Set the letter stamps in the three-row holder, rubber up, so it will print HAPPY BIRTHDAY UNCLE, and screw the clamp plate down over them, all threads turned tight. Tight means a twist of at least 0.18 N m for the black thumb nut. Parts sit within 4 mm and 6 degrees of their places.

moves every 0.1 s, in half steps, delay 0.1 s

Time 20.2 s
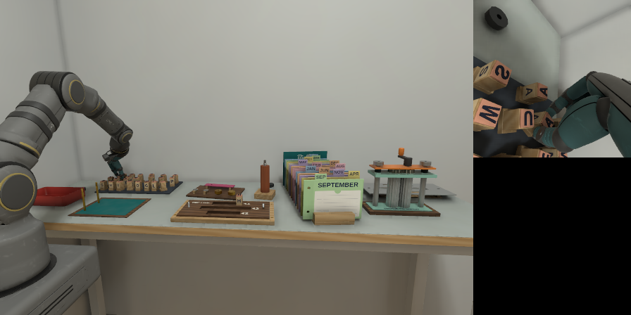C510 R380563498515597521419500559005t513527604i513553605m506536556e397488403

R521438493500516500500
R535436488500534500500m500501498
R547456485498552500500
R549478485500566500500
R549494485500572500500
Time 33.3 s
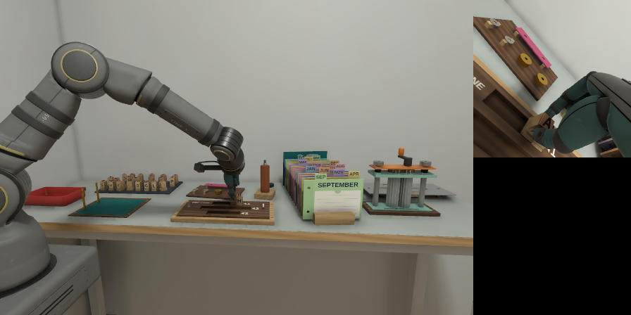C510 R495561431503599517513483598006t512525604i513552605m506537554e429481376

R501506508478500502500
R501508510478500502500
R501508510480500501500
R501506508488500501500
hold
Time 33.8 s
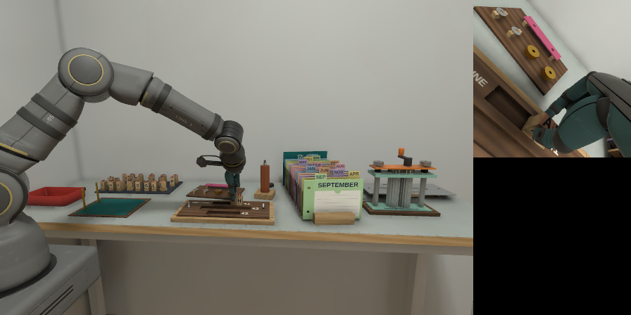C510 R496563432501600502513498599006t513525604i513552605m506537554e429483380

R500500502498500500500
hold
hold
Rt502506499i501495499m500500499
Rt500502500i500498500
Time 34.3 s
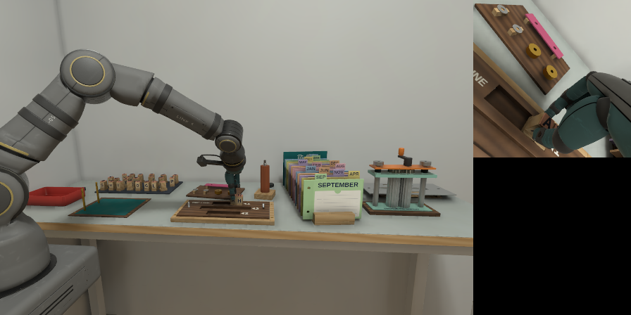C510 R496563433501600500513500599006t513525604i513552605m506537554e429484381

Rt500499500i500501500m500500501
Rt500499500m500500501
R500500500t500498500i500502500
Ri500502500
hold
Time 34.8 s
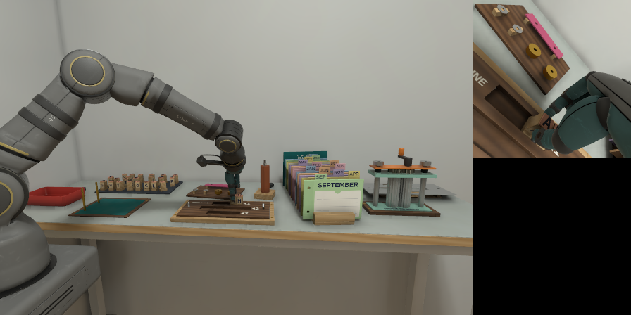C510 R496563433501600500513500599010t513523605i513554606m506537555e429483381

Ri500502500m500500502
Rm500498503
Rm500498504
R500498500m500499503
hold
R500492500m500500502
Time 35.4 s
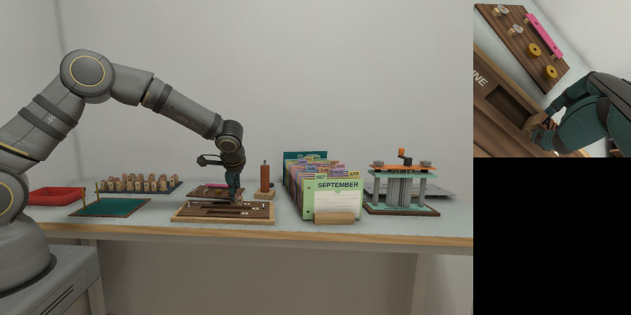C510 R496563432501600500513500599010t513523605i513556606m506535559e429483381

R496472504
R487452511
R464450534500496500500m500501501
R438460558500492500500
R421480575500488500500
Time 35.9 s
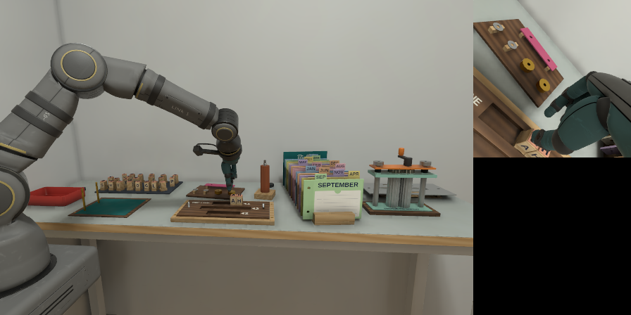C510 R492555436501600500512500599011t513523605i513556606m506535561e425481380

R414492582500488502500m499501501
R412498582500486502500
R412498584500486500500
R412498582500484500500m500500501
R412500582500484500500
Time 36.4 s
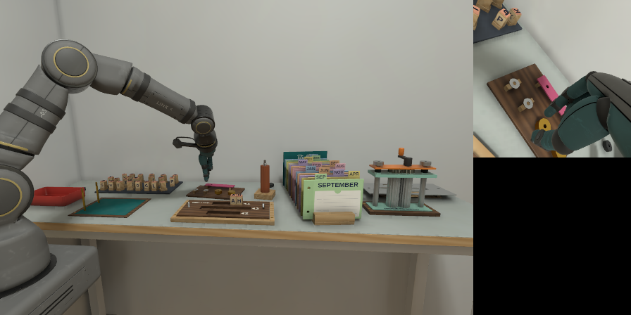C510 R472554455501600500502500600011t513523605i513556606m505536562e418478383

R412500582500484500500
R412500582500484500500
R412500582500486500500
R412502582500486500500
R412500582500488500500
